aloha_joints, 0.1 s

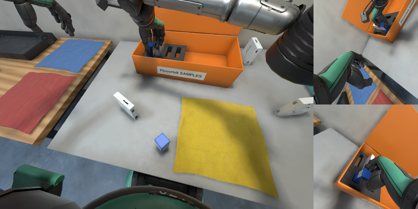R joints 112 -4 -89 69 58 -84 79, 604 146 105, 3 2 -100, 100 -6 3, 25, tips 16 28 124, 21 68 125, 4 69 124, -12 64 122, -28 66 109. L joints 90 96 -47 119 93 -76 -4, 471 390 209, 10 23 -97, -91 42 0, 45, tips 14 -16 124, 21 -77 125, 4 -77 125, -12 -77 122, -28 -79 109. Torso joints 140. Base. Head 12 44. Camera 190 17 359, 49 15 -86, 20 -98 -6
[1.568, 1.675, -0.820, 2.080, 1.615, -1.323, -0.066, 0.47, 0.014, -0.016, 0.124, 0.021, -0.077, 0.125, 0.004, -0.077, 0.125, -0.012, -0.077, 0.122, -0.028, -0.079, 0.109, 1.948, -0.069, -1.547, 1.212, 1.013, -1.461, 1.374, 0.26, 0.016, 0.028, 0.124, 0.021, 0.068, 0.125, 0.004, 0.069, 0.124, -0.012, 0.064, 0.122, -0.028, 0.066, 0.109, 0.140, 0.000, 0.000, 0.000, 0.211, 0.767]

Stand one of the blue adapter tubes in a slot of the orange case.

[1.568, 1.675, -0.820, 2.080, 1.615, -1.323, -0.066, 0.48, 0.015, -0.016, 0.124, 0.021, -0.077, 0.125, 0.004, -0.076, 0.125, -0.012, -0.077, 0.122, -0.028, -0.079, 0.109, 1.947, -0.070, -1.547, 1.213, 1.012, -1.464, 1.385, 0.11, 0.017, 0.042, 0.120, 0.021, 0.059, 0.122, 0.004, 0.065, 0.124, -0.012, 0.065, 0.122, -0.028, 0.067, 0.109, 0.140, 0.000, 0.000, 0.000, 0.211, 0.767]
